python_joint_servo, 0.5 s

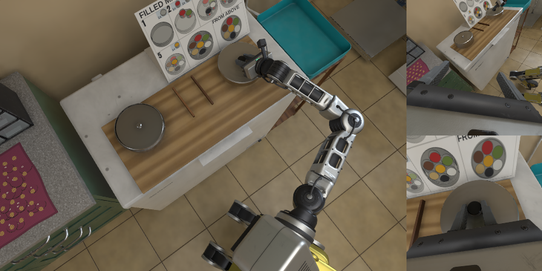R joints 73 92 -61 94 -109 55 26, 494 -583 921, 73 -26 -64, -33 -94 0, 31. L joints 83 69 -21 107 -57 91 -34, 352 246 1137, 43 -74 -52, -88 -20 -43, 110. Torso joints 234. Base. Camera 299 -8 1888, 15 -23 -96, -84 -54 0
right.servo_j([1.266, 1.603, -1.057, 1.636, -1.901, 0.964, 0.457])
right.gripper.move(0.031)
left.servo_j([1.456, 1.207, -0.363, 1.874, -0.989, 1.594, -0.601])
left.gripper.move(0.110)
torso.move(0.234)
base.move(0.000, 0.000, 0.000)

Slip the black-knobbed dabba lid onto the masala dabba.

right.servo_j([1.386, 1.445, -0.903, 1.645, -1.869, 1.226, 0.357])
right.gripper.move(0.000)
